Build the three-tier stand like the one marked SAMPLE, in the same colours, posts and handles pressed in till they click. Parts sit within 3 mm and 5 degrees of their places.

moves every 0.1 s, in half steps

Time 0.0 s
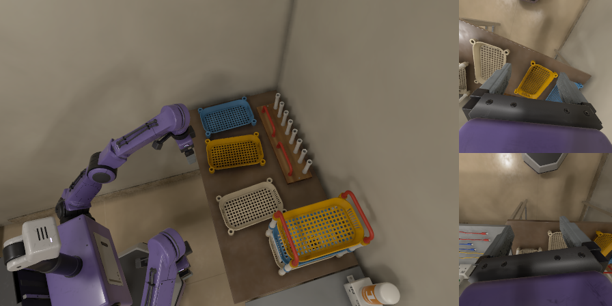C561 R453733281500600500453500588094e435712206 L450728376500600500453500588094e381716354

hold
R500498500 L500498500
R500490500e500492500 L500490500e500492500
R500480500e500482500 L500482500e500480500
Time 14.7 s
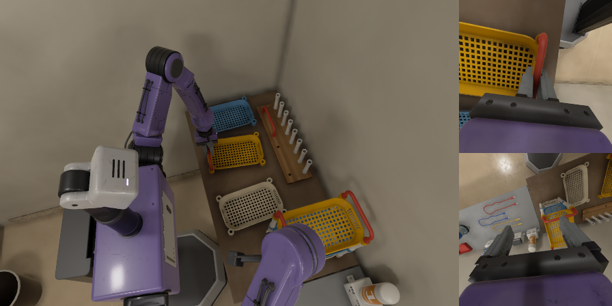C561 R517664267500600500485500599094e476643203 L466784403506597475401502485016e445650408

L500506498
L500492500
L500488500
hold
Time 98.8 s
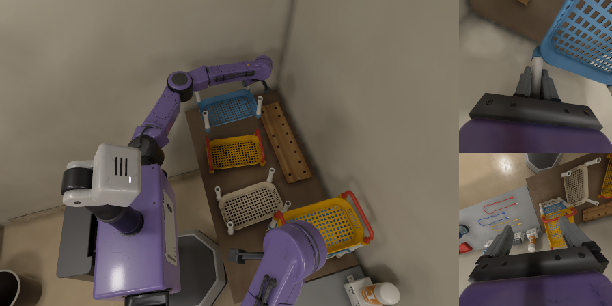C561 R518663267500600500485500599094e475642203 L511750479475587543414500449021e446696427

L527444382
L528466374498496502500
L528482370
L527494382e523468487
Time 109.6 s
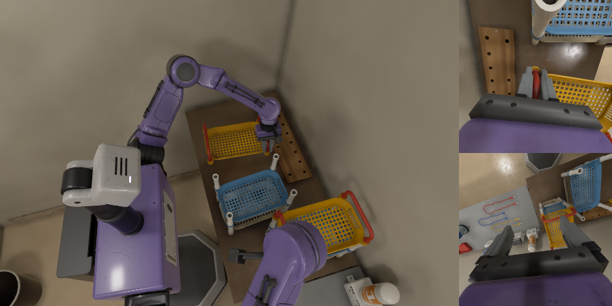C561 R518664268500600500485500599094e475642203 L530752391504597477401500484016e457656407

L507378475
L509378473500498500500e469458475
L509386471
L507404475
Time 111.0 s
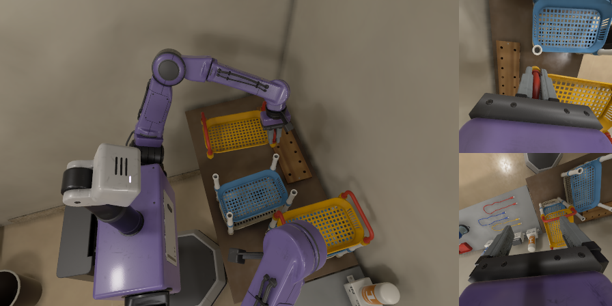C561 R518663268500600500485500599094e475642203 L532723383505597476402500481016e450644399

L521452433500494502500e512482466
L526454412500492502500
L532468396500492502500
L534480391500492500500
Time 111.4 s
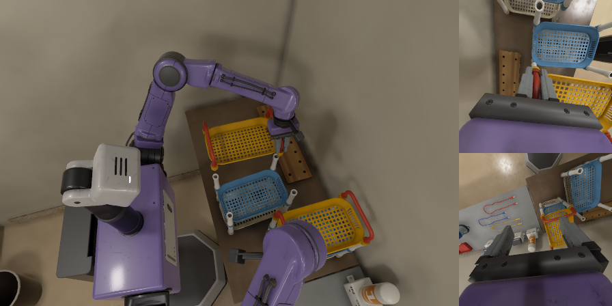C561 R518663267500600500485500599094e475642203 L537715367505597477403499477016e453641391

L536490389500490500500
L536496389500490500500e537494437
L534498389500490500500e541500439
L532500394500492500500
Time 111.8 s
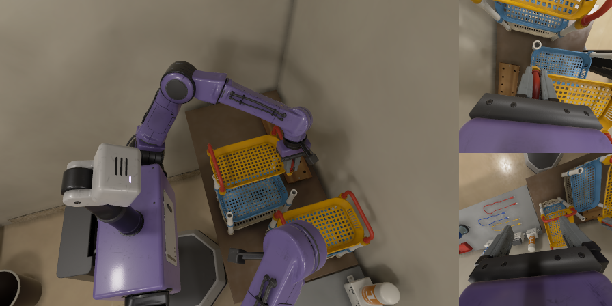C561 R518664267500600500485500599094e475642203 L543715348507597477404500470016e460639380

L528498410500492500500
L520500431500494502500
L512500460
hold
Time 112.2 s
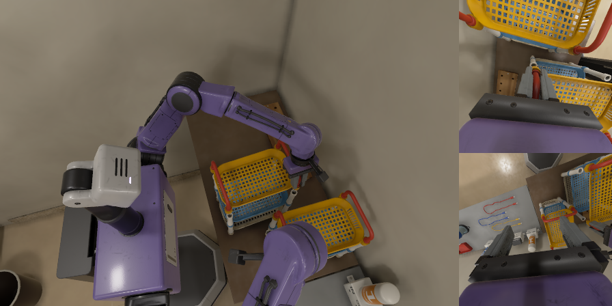C561 R518664267500600500485500599094e475642203 L547715336507597478406499467016e465640371

L500498498
hold
hold
hold
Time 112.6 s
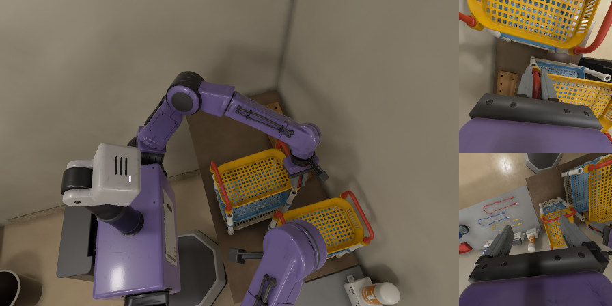C561 R518663268500600500485500599094e475642203 L547715336507597478406499467016e465640371

hold
L500516498
L502532498
L502540498
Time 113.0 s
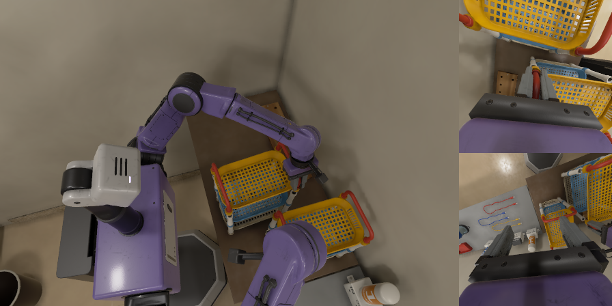C561 R518663267500600500485500599094e475642203 L547718336507597478405499467016e466640371

L502536500
L500530500
L500526500
L498522500
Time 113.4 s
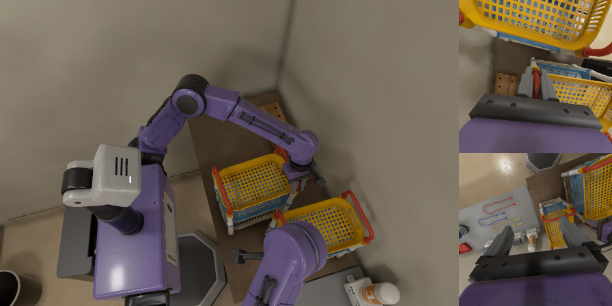C561 R518664267500600500485500599094e475642203 L548723336507597478405499467016e468642370

L498520500
L498514500
hold
hold
L500504500500500500524
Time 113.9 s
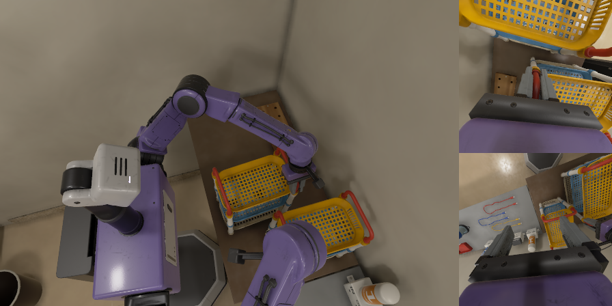C561 R518663267500600500485500599094e475642203 L547725336507597478406500467016e468642370

hold
hold
hold
hold
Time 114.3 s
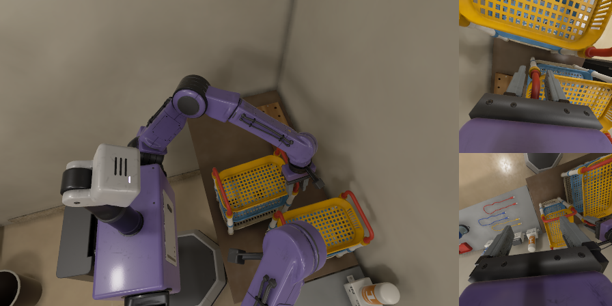C561 R518664267500600500485500599094e475642203 L547726336507597478406500467040e468642370

L500500500
L500494500
L498474500
L498450500
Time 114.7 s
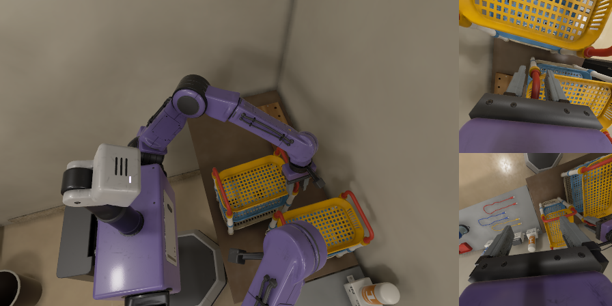C561 R518664267500600500485500599094e475642203 L548724336507597478406500467040e468642370

L498424500e478484502
L496408498e474482503
L486396502e466478506
L474396505e460476505
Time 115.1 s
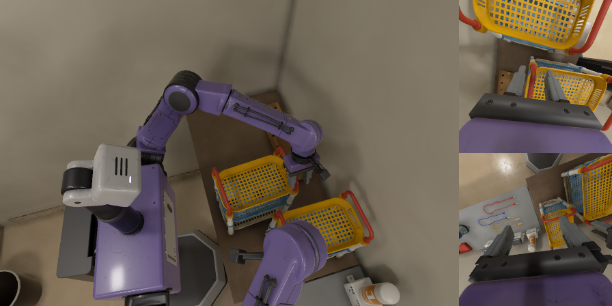C561 R518664267500600500485500599094e475642203 L546708336507597478406500467040e464639371

L463400508e453474507
L459408509e451474508
L461424508e459478509
L468444506e468484506
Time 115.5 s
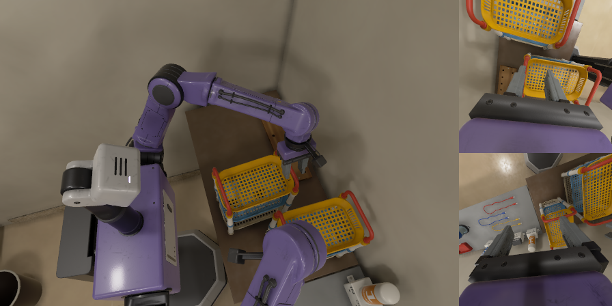C561 R517663267500600500485500599094e475642203 L539692337508597478406500467040e455634372

L480468502e480492504
L492486501e492498501
Le498500500
hold
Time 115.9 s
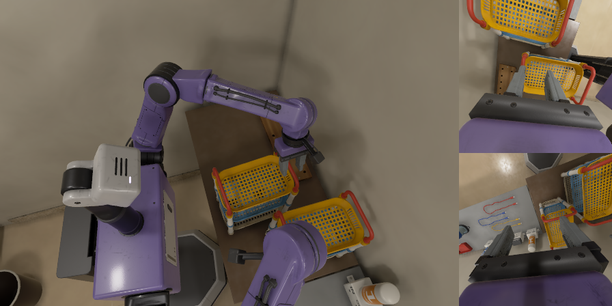C561 R518664267500600500485500599094e475642203 L538689338507597478406500467040e453633372

hold
hold
hold
hold
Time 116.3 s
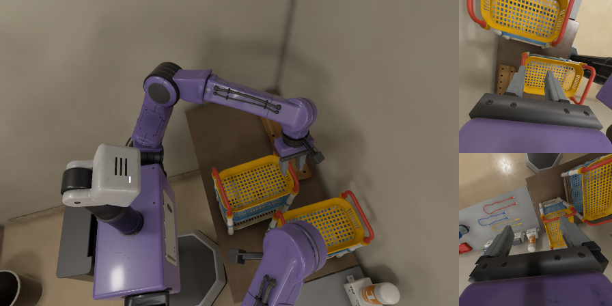C561 R518663267500600500485500599094e475642203 L537689338507597478406499467040e453633372

hold
hold
hold
hold
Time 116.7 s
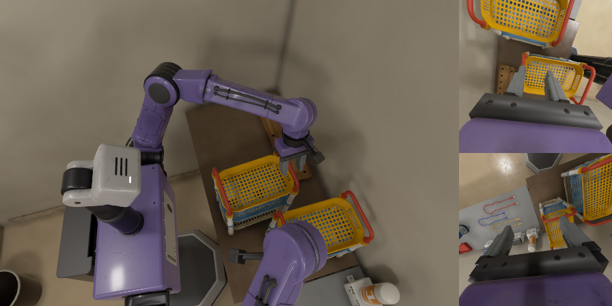C561 R518664267500600500485500599094e475642203 L538689338507597478406499467040e453633372

done
